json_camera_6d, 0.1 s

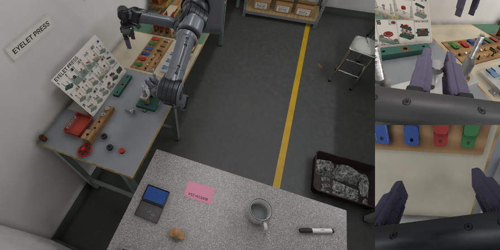R -388 -571 1594, 4 56 83, -12 82 -55, 94. L -226 -258 1358, -63 -56 54, 77 -54 33, 20. Base. Camera 1919, -4 -56 -83
{"right": {"position": [-0.388, -0.571, 1.594], "rotation": [0.993, 0.077, -0.094, -0.116, 0.824, -0.555], "gripper": 0.094}, "left": {"position": [-0.226, -0.258, 1.358], "rotation": [-0.101, -0.624, -0.775, 0.772, -0.540, 0.334], "gripper": 0.020}, "base": [0.000, 0.000, 0.000]}

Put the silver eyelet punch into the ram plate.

{"right": {"position": [-0.388, -0.571, 1.594], "rotation": [0.993, 0.077, -0.094, -0.117, 0.824, -0.555], "gripper": 0.094}, "left": {"position": [-0.226, -0.258, 1.360], "rotation": [-0.101, -0.623, -0.775, 0.772, -0.540, 0.334], "gripper": 0.009}, "base": [0.000, 0.000, 0.000]}
